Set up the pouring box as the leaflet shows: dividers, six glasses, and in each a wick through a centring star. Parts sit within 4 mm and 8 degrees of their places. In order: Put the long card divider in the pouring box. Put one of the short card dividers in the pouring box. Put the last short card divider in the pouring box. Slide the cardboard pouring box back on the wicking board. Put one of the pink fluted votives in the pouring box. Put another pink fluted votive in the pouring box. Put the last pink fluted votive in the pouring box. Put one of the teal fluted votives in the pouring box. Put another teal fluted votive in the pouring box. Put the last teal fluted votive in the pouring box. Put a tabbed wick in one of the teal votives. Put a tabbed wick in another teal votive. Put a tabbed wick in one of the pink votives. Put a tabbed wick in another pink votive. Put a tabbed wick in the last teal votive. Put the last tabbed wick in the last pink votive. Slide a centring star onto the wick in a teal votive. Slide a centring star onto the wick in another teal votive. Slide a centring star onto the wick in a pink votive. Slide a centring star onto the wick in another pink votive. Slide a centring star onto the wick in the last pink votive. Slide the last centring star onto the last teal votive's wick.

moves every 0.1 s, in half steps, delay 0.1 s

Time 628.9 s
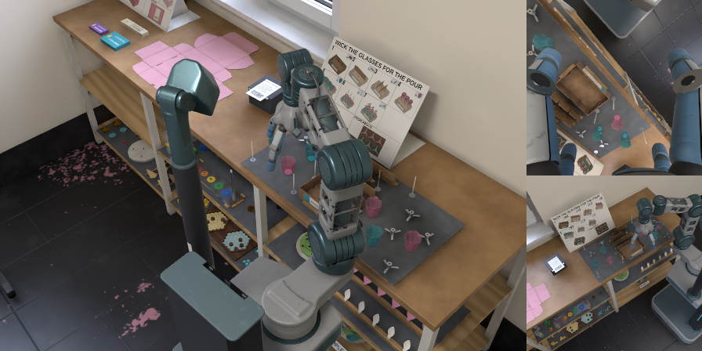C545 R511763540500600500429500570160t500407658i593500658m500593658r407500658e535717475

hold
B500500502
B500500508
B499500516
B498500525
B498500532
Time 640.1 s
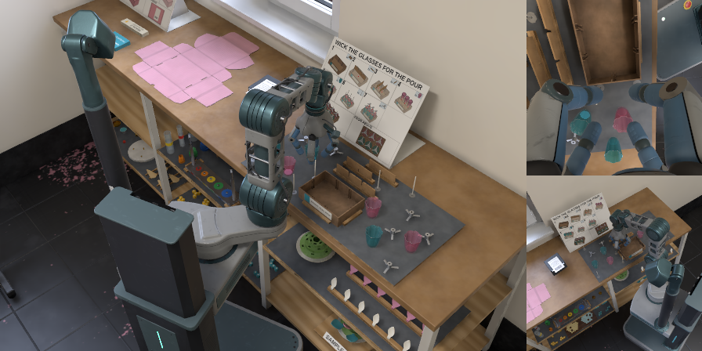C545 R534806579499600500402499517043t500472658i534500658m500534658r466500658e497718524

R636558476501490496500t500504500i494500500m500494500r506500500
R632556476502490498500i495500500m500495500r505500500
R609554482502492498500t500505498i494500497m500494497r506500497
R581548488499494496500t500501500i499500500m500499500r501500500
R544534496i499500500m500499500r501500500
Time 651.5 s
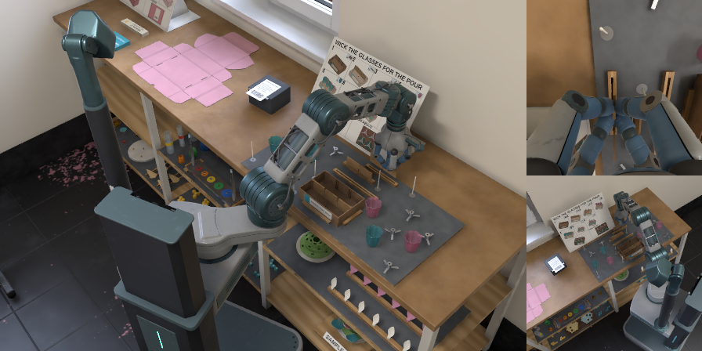C545 R587819585501600501401501513003t500489656i511500656m500511656r489500657e528734544

R428430452498564502500
R417464444498576502500e431448442
R413498442498580502500
R412518440500582502500
R413532442500582502500
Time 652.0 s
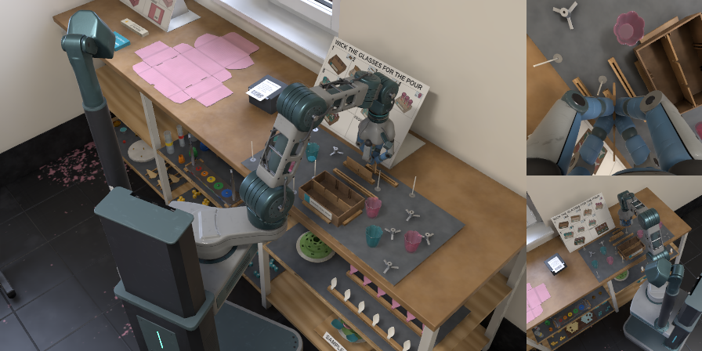C545 R568808572501600500427500569003t500489656i511500656m500511656r489500657e509721529

R413542442498580502500
R415546442498580502500
R415544444500578502500
R428534452500566502500
R450522465500546502500
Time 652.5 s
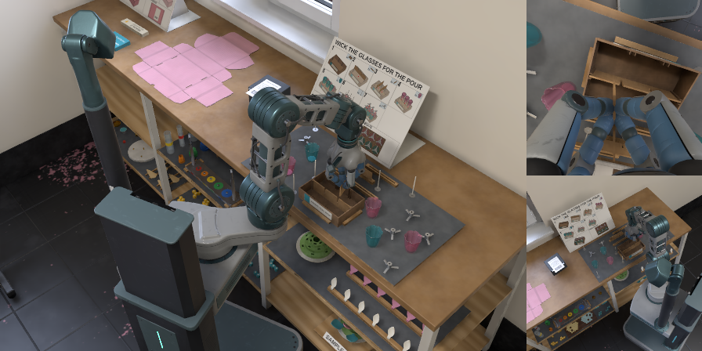C545 R545819557501600500491500600003t500489656i511500656m500511656r489500657e494717519

R473512482498526502500
R489506494498510502500
R496502499
hold
R500498500500500500500
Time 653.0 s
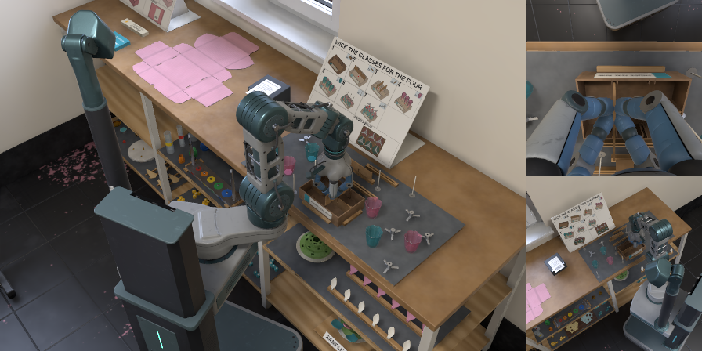C545 R540821554500600500508500600003t500489656i511500656m500511656r489500657e491717517

hold
R500502502
R500508502500498502500
R500516502
R502524500
R500534500
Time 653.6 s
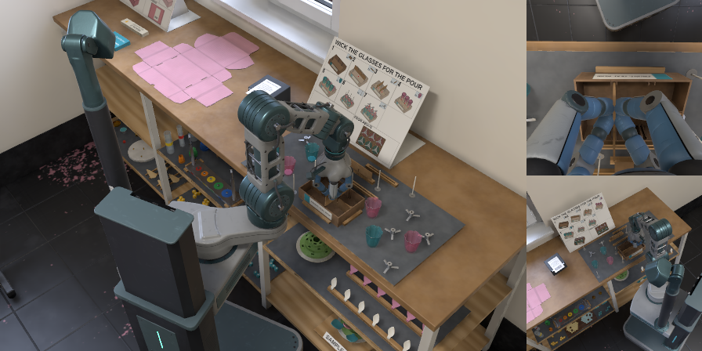C545 R540823554499600500507500600003t500489656i511500656m500511656r489500657e493717519

R500538500
R500534500
R500528500
R500520500
R500512498
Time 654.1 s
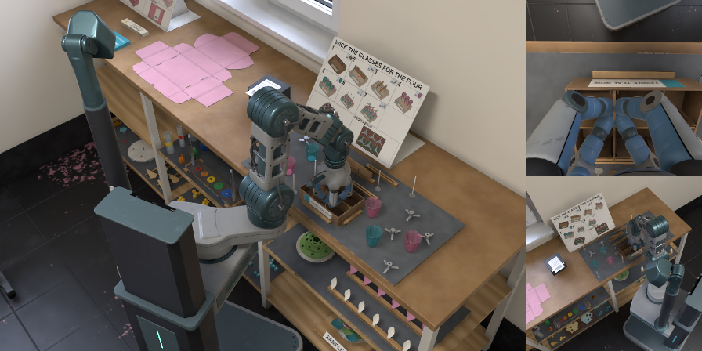C545 R540832554499600500507500600003t500489656i511500656m500511656r489500657e498718523

R500504500
Rt500515491m499473482r528500480
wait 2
Rt500508496i487500492m499486492r515500491
Rt500500501i499500500m500500499r500500501
Rt500498500i502500500m500502500r498500500
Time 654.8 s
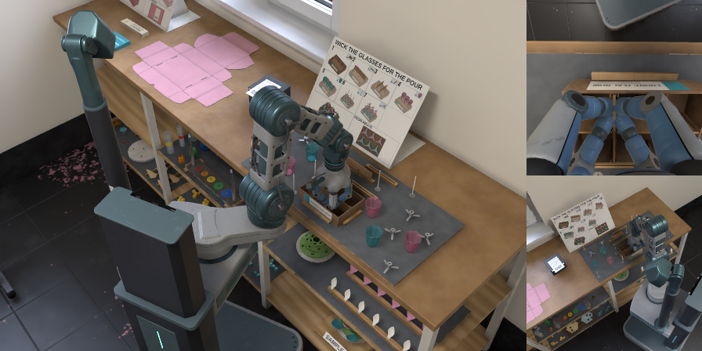C545 R540833554499600500507500600004t500488656i512500656m500512657r488500657e499718523

Rt500496500i504500500m500504500r496500500
R500502500t500497499r497500499
hold
hold
Rt500499500i501500500m500502500r497500500
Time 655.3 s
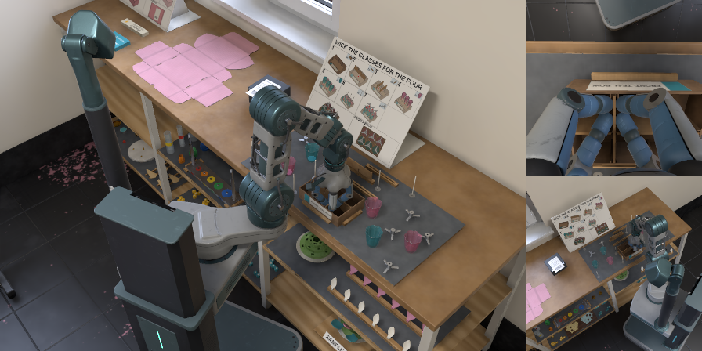C545 R540833554499600500507500600012t500484656i516500656m500516657r484500657e499718523

R500488500t500498501i502500500
R500468500i502500501m500502501
R502456502500498500500t500498502i502500501
R505460507500492500500t500499501
R517474522500474500500t500499500m500501500
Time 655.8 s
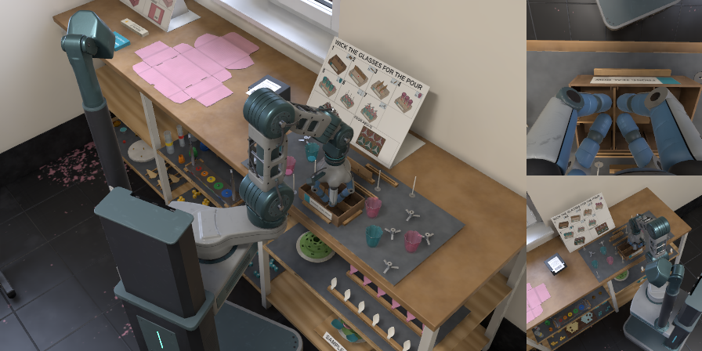C545 R540826555500600500505500600018t500482658i518500657m500518658r482500657e494717520

R532488538500452500500
R544498552500436500500
R552500561500426500500
R552500565500420500500
R554502565502420498500
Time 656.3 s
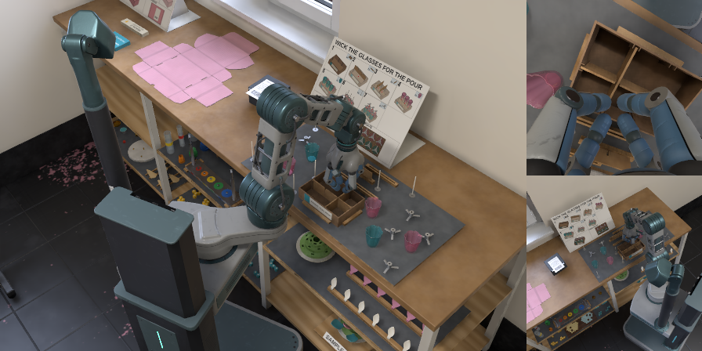C545 R552824568499600500449500586019t500481657i518500657m500519657r482500657e506720529

R554502565502420498500
R554502565502420498500
R552502565500420498500
R552502563500422498500
R544502552502436500500
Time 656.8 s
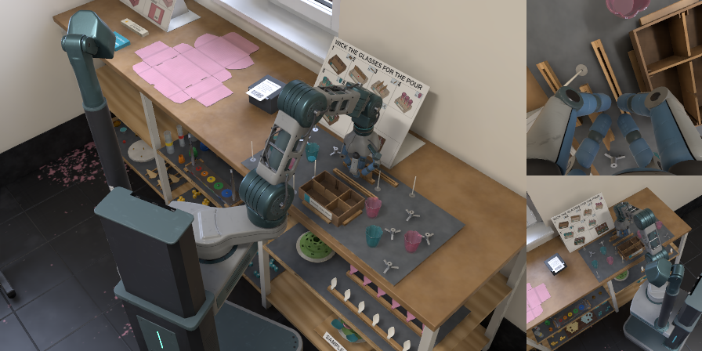C545 R566825585500600499405500530019t500481657i518500657m500519657r482500657e518728542

R530502536502454500500
R517500520502474498500
R507500509502490498500
R502500502
hold
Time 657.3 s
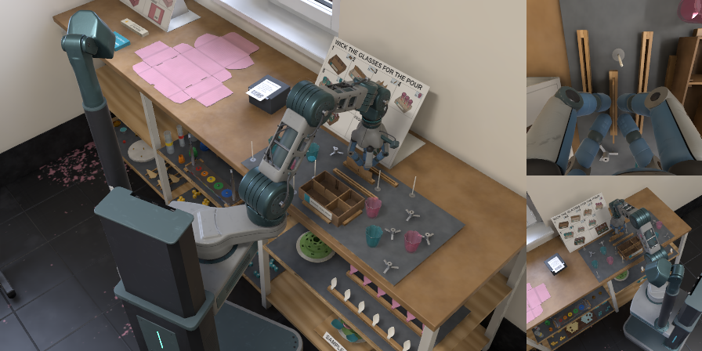C545 R571825590500600500400500508019t500481657i518500657m500519657r482500657e521731546

hold
R500506500
R500514500
R500528500
R500538500
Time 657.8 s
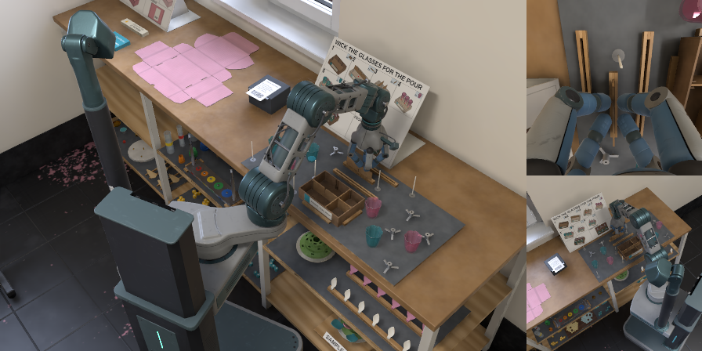C545 R571828590500600500400500508019t500481657i518500657m500519657r482500657e522732547

R500534498
R500522498
R500510500
hold
hold
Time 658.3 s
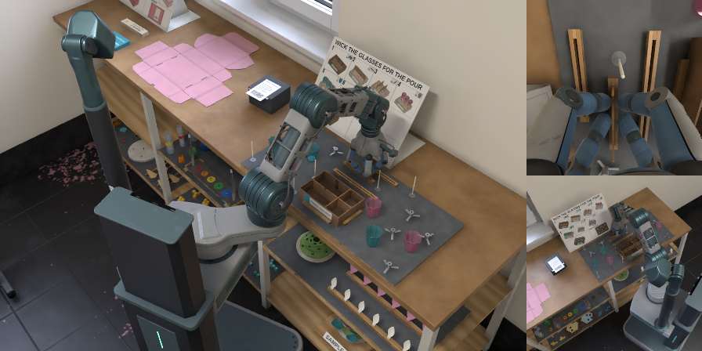C545 R571833590500600500400500508019t500481657i518500657m500519657r482500657e523733548

hold
Rt500504500i495500500m500495500r504500500
hold
Rt500504500i495500500m500495500r504500500
Rt500504500i495500500m500495500r504500500
Rt500504500i495500500m500495500r504500500
Rt500503498i495500497m500494497r505500497
